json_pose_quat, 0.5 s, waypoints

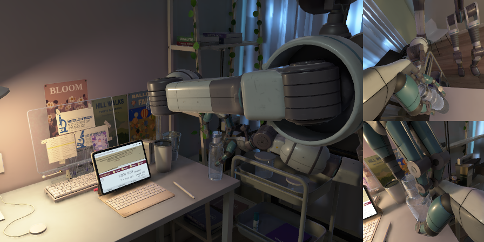R 662 -211 834, 41 60 -68, 83 -56 0, 57, tips 22 18 153, 30 94 155, 6 97 154. L 658 -213 946, 0 1 -100, 85 52 0, 57, tips 21 -19 153, 30 -96 154, 6 -96 155. Camera -278 913 1459, 69 -66 -29, -70 -72 0
{"right": {"position": [0.662, -0.211, 0.834], "rotation": [0.185, -0.811, -0.429, -0.353], "gripper": 0.057, "thumb": [0.022, 0.018, 0.153], "index": [0.030, 0.094, 0.155], "middle": [0.006, 0.097, 0.154]}, "left": {"position": [0.658, -0.213, 0.946], "rotation": [0.003, -0.489, -0.872, -0.003], "gripper": 0.057, "thumb": [0.021, -0.019, 0.153], "index": [0.030, -0.096, 0.154], "middle": [0.006, -0.096, 0.155]}}

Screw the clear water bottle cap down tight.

{"right": {"position": [0.661, -0.212, 0.834], "gripper": 0.042, "thumb": [0.024, 0.048, 0.147], "index": [0.030, 0.076, 0.151], "middle": [0.006, 0.085, 0.152]}, "left": {"position": [0.657, -0.216, 0.947], "rotation": [0.003, -0.059, -0.998, 0.002], "gripper": 0.056, "thumb": [0.022, -0.020, 0.153]}}
